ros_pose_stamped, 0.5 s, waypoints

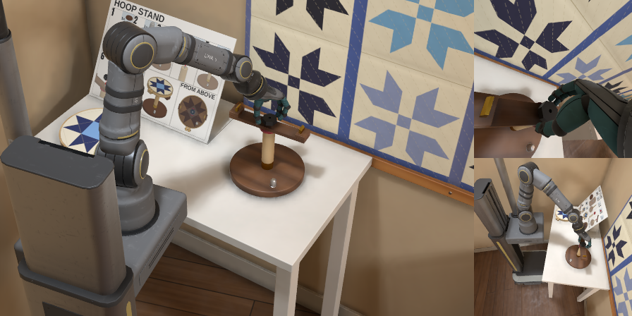R 439 -206 187, -1 1 -100, 73 -68 -2, 44, tips 13 11 105, 19 68 106, 5 67 105. Base. Camera -1040 -696 1425, 70 27 -66, 37 -93 1
pose: {position: {x: 0.4393, y: -0.2060, z: 0.1873}, orientation: {x: -0.916, y: -0.400, z: 0.002, w: 0.009}}
gripper: {position: 0.0442}
thumb: {thumb_x: 0.0131, thumb_y: 0.0106, thumb_z: 0.1048}
index: {index_x: 0.0195, index_y: 0.0676, index_z: 0.1058}
middle: {middle_x: 0.0055, middle_y: 0.0672, middle_z: 0.1053}
base: {forward: 0.0000, left: 0.0000, turn_left: 0.000}

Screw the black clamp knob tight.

pose: {position: {x: 0.4405, y: -0.2080, z: 0.1900}, orientation: {x: -0.685, y: -0.728, z: 0.002, w: 0.001}}
gripper: {position: 0.0441}
thumb: {thumb_x: 0.0130, thumb_y: 0.0109, thumb_z: 0.1048}
index: {index_x: 0.0195, index_y: 0.0677, index_z: 0.1058}
middle: {middle_x: 0.0055, middle_y: 0.0673, middle_z: 0.1054}
